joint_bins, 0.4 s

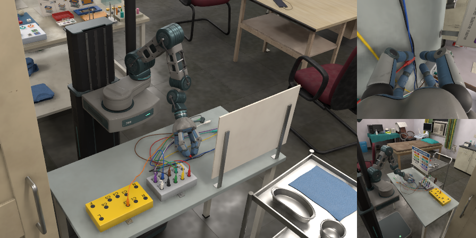R joints -104 93 36 135 28 -33 82, 473 114 27, 73 -25 -64, 20 -82 54, 28, tips 0 -23 157, 24 0 158, 0 24 158, -23 0 157. Torso joints 579. Base. Camera 1520 -892 1289, -60 53 -60, 63 77 5

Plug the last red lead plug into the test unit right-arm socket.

128 128 131 127 129 126 129 28 128 131 128 122 128 128 128 123 128 134 128 128 128 128 128 128
